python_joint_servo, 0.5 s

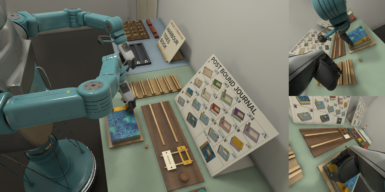R joints 100 7 -107 87 78 -99 151, 498 -58 63, -5 13 -99, 33 -93 -14, 31, tips 15 24 124, 22 70 125, 4 70 125. L joints 80 42 -69 98 83 -63 -10, 537 118 127, 0 0 -100, -47 88 0, 0, tips 21 -44 80, 17 -46 124, 6 -44 75. Torso joints 257. Base. Camera 425 -648 781, 17 65 -74, 97 -25 1
right.servo_j([1.752, 0.120, -1.863, 1.519, 1.354, -1.725, 2.641])
right.gripper.move(0.031)
right.move_thumb(0.015, 0.024, 0.124)
right.move_index(0.022, 0.070, 0.125)
right.move_middle(0.004, 0.070, 0.125)
left.servo_j([1.398, 0.726, -1.204, 1.716, 1.447, -1.098, -0.178])
left.gripper.move(0.000)
left.move_thumb(0.021, -0.044, 0.080)
left.move_index(0.017, -0.046, 0.124)
left.move_middle(0.006, -0.044, 0.075)
torso.move(0.257)
base.move(0.000, 0.000, 0.000)

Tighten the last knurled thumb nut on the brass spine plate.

right.servo_j([1.854, 0.372, -1.988, 1.874, 1.020, -1.204, 1.727])
right.gripper.move(0.030)
left.servo_j([1.396, 0.725, -1.205, 1.714, 1.446, -1.096, -0.179])
left.move_index(0.017, -0.047, 0.125)
